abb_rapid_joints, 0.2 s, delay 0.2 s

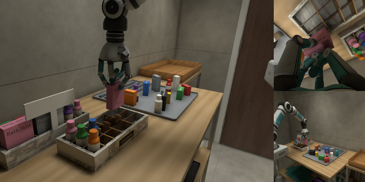R joints -11 42 83 0 55 22, 668 121 152, 0 -1 -100, 98 -19 0, 25, tips 0 -24 146, -20 7 93, 11 15 147, -11 15 147, 14 5 120. Torso joints 721. Base. Camera 377 707 354, 32 -89 -32, -94 -35 5
MoveAbsJ [-11.4,41.8,83.3,-0.4,54.8,22.4], vmax, fine, tool0;
g_MoveTo 25.4;
Set_thumb [0.0,-24.5,146.4];
Set_index [-20.2,6.7,92.5];
Set_middle [10.8,15.4,147.0];
Set_ring [-10.8,15.4,147.3];
Set_little [13.5,4.5,120.0];
Set_torso [720.7];
Set_base [0.0,0.0,0.0];

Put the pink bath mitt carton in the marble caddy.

MoveAbsJ [-11.8,46.4,82.8,-2.1,51.4,24.6], vmax, fine, tool0;
g_MoveTo 10.6;
Set_thumb [0.0,-19.6,144.8];
Set_index [-20.5,6.3,94.0];
Set_middle [9.1,11.7,145.1];
Set_ring [-8.3,11.0,145.3];
Set_little [17.4,5.5,115.4];
